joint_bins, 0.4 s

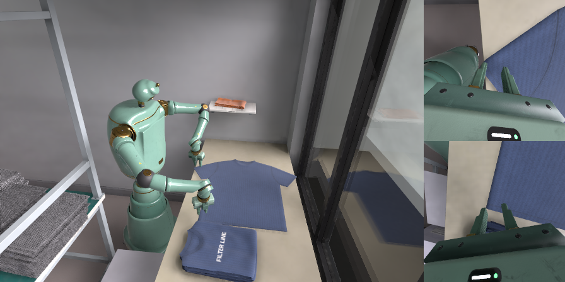R joints 72 38 -81 65 117 -95 107, 533 -266 868, -13 18 -98, 80 60 0, 32. L joints 90 38 -127 121 85 -84 21, 332 220 837, 2 21 -98, 99 -10 0, 33. Torso joints 364. Base. Camera 892 -1265 1877, -26 85 -47, 96 29 1

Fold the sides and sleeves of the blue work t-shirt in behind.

122 122 129 116 123 135 119 74 120 130 133 125 125 125 127 76 128 128 128 128
